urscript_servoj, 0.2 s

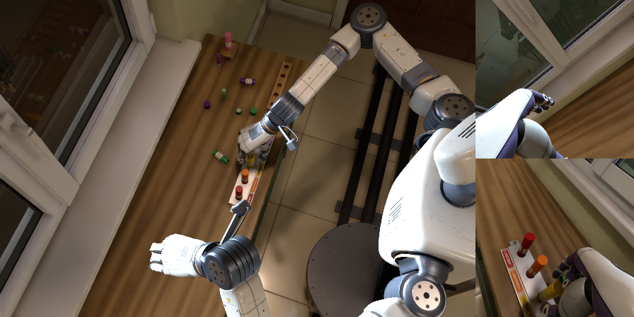R joints 84 47 -102 112 60 -43 43, 520 -91 844, -6 9 -99, 81 59 1, 26, tips 15 18 124, 15 75 126, 6 44 74, -10 41 64, -22 40 57. L joints 96 58 -56 104 76 -100 39, 539 307 1172, 0 0 -100, -100 0 0, 96, tips 15 12 123, 21 -106 124, 4 -106 125, -13 -107 122, -28 -104 102. Torso joints 640. Base. Camera 380 467 2144, 13 -38 -92, -94 -33 1
servoj([1.4698, 0.8190, -1.7748, 1.9552, 1.0517, -0.7492, 0.7500]) # right
rq_move(185) # right
set_thumb([0.015, 0.018, 0.124]) # right
set_index([0.015, 0.075, 0.126]) # right
set_middle([0.006, 0.044, 0.074]) # right
set_ring([-0.010, 0.041, 0.064]) # right
set_little([-0.022, 0.040, 0.057]) # right
servoj([1.6697, 1.0195, -0.9721, 1.8090, 1.3274, -1.7482, 0.6839]) # left
rq_move(0) # left
set_thumb([0.015, 0.012, 0.123]) # left
set_index([0.021, -0.106, 0.124]) # left
set_middle([0.004, -0.106, 0.125]) # left
set_ring([-0.013, -0.107, 0.122]) # left
set_little([-0.028, -0.104, 0.102]) # left
set_torso([0.640])
set_base([0.000, 0.000, 0.0000])

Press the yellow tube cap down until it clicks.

servoj([1.4190, 0.8724, -1.7500, 1.9572, 1.1417, -0.6570, 0.7896]) # right
rq_move(183) # right
set_index([0.015, 0.076, 0.126]) # right
set_ring([-0.010, 0.041, 0.065]) # right
set_little([-0.021, 0.040, 0.059]) # right
servoj([1.6676, 1.0207, -0.9729, 1.8103, 1.3265, -1.7465, 0.6844]) # left
